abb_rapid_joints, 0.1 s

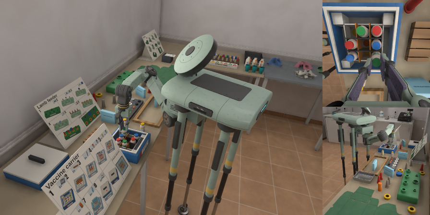R joints 26 112 -63 132 -56 94 3, 429 225 116, 0 0 -100, 95 33 0, 21. Torso joints 599. Base. Camera -356 994 949, 48 -70 -53, -80 -60 7
MoveAbsJ [26.3,111.5,-62.9,131.5,-56.0,94.3,2.7], vmax, fine, tool0;
g_MoveTo 20.8;
Set_torso [599.5];
Set_base [0.0,0.0,0.0];

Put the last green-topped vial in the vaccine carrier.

MoveAbsJ [26.5,110.3,-65.4,133.7,-58.6,92.3,3.4], vmax, fine, tool0;
g_MoveTo 12.4;
